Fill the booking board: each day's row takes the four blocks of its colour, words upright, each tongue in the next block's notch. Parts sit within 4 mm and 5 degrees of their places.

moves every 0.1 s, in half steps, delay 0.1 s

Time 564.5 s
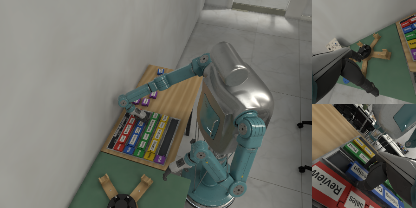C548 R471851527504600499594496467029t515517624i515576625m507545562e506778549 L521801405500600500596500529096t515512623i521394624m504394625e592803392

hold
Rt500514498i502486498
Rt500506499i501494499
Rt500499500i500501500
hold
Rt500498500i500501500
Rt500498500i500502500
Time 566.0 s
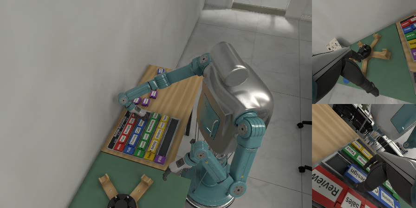C548 R471844528504600499593496462038t515510624i515581626m507545562e509780559 L521801405500600500596500529096t515512623i521394624m504394625e592803392

R520480555502560500500
R524486568502570498500m500500506
R525492572502572498500t500501500m500500506
R525498572502572500500
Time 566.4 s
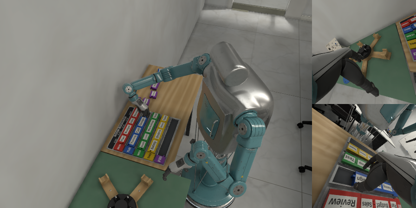C548 R475841540503600499568497427036t515512624i515581626m507544570e521784581 L521801406500600500596500529096t515512623i521394624m504394625e592803392

R525500574502572500500m500500503
R525500578500572500500
R525500580500574500500e586464590
R527502584502574500500
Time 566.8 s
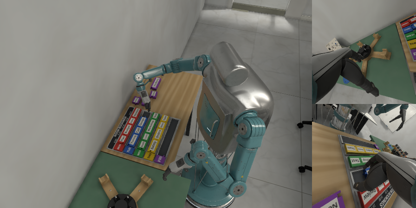C548 R480841554502600499528498404036t515512624i515581626m507544574e535782596 L521801405500600500596500529096t515512623i521394624m504394625e592803392

R527502586502572500500
R527502586502570500500e582450557
R527502586502566500500e586472538
R526502590502566500500e591492522
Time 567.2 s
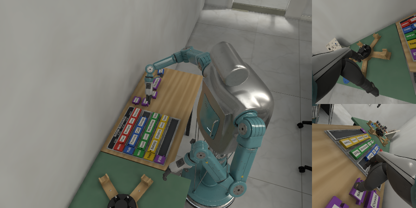C548 R486840574502600499470500405036t515512624i515581626m507544574e557770613 L521801405500600500596500529096t515512623i521394624m504394625e592803392

R528502600502570500500
R529502612502572500500
R530500620502572500500
R530500624502570500500
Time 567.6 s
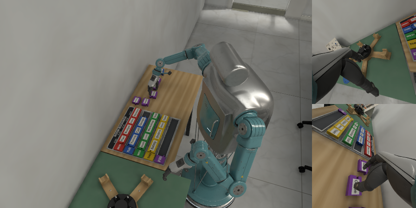C548 R491841592501600499432500427036t515512624i515581626m507544574e572770614 L521801405500600500596500529096t515512623i521394624m504394625e592803392

R530502626502568500500
R528502628502564500500e542496495
R528502628502558500500e528492498
R526504628502550500500e512498499
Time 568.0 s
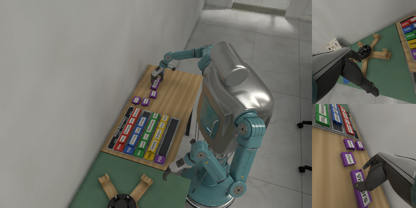C548 R497840618501600499405500468036t515512624i515581626m507544574e584770613 L521801405500600500596500529096t515512623i521394624m504394625e592803392

R524510628502544500500e496506498
R520518622502538500500e480510499
R517528609502530500500
R514530587502522500500
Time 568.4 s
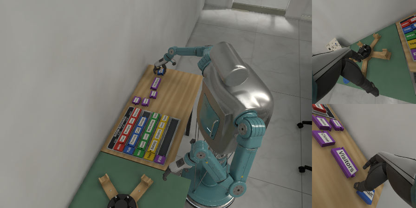C548 R503843648500600499400500504036t515512624i515581626m507544574e582772613 L521801405500600500596500529096t515512623i521394624m504394625e592803392

R508524559502514500500
R504516532
hold
R500502502500500498500
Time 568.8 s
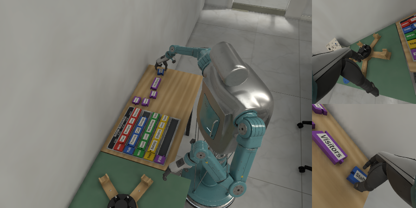C548 R505847659500600500401500512036t515512624i515581626m507544574e577775612 L521801405500600500596500529096t515512623i521394624m504394625e592803392

hold
hold
R498508500
R496514500
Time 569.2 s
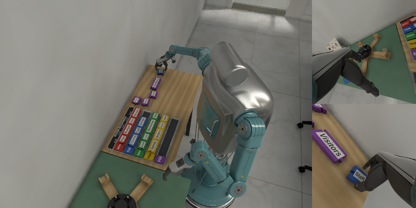C548 R505847659500600500401500513036t515512624i515581626m507544574e577774612 L521801405500600500596500529096t515512623i521394624m504394625e592803392

R496518500500500502500
R498520500
R500520500
R500516500
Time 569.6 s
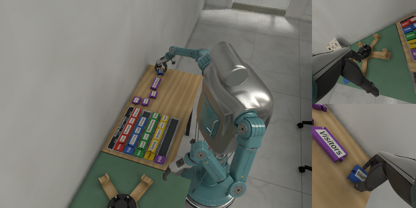C548 R504851659500600500401500512036t515512624i515581626m507544574e574777611 L521801405500600500596500529096t515512623i521394624m504394625e592803392

R500510500
hold
hold
hold
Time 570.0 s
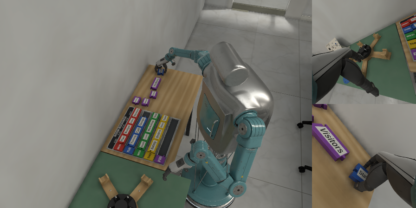C548 R504853659500600500401500512036t515512624i515581626m507544574e573778610 L521801405500600500596500529096t515512623i521394624m504394625e592803392

hold
Rt500502500i500497500
Rt500505500i500495500
hold
Rt500504500i500495500
hold
Rt500508499i501491499m500500498
Rt501514498i502486498m500500497
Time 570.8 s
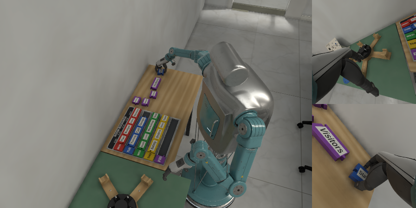C548 R504853659500600500401500512031t515515625i515577626m507544574e573778610 L521801405500600500596500529096t515512623i521394624m504394625e592803392

Rt501515497i502485497
R500496500t501517497i502483497m500500497
R500476502m500500497
R500456498m500500497
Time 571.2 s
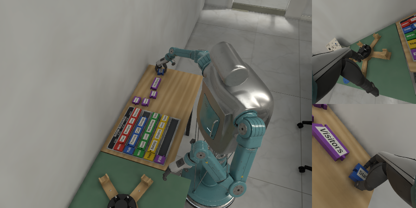C548 R504852659500600500401500513029t515516624i515576626m507544570e573778610 L521801405500600500596500529096t515512623i521394624m504394625e592803392

R495450482m500500497
R490458461500502500500
R483468425500504500500m500500497
R475478390500506500500e550484499
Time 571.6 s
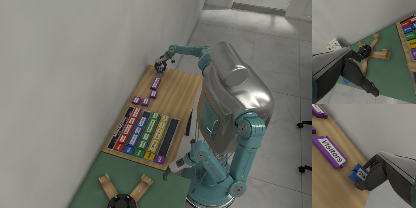C548 R503843654500600500401500514029t515516624i515576626m507544567e580772613 L521801405500600500596500529096t515512623i521394624m504394625e592803392

R472488372500506500500m500500497e541520481
R468494370498508500500e526540474
R468498372498508500500e512544473
R468500372498508500500
